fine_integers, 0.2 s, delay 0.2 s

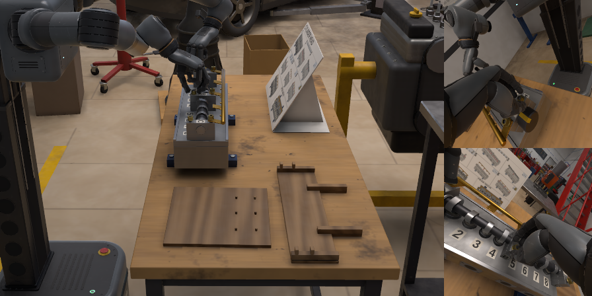R 520 -59 187, 6 -1 -100, 100 -5 6, 20, tips 17 29 124, 25 65 125, 6 66 124, -13 42 61. L 521 150 187, -4 -5 -100, 55 83 -7, 19, tips 17 -30 123, 25 -65 125, 6 -65 124, -13 -40 63. Base. Camera 617 -1826 865, 0 89 -45, 100 1 0
51974,-5879,18650,22369,21330,636,2012,1690,2864,12359,2512,6487,12513,560,6565,12412,-1339,4206,6106,52116,14962,18728,-8958,-29831,968,1863,1742,-2963,12306,2515,-6501,12469,560,-6450,12412,-1318,-4027,6324,0,0,0

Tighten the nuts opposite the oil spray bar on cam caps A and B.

51885,-6086,18740,13183,28192,934,2072,1700,2809,12360,2476,6508,12512,560,6518,12451,-1338,4101,6561,51887,14865,18804,2949,-31320,1090,1992,1646,-2857,12309,2470,-6527,12468,560,-6454,12383,-1314,-4026,6689,0,0,0
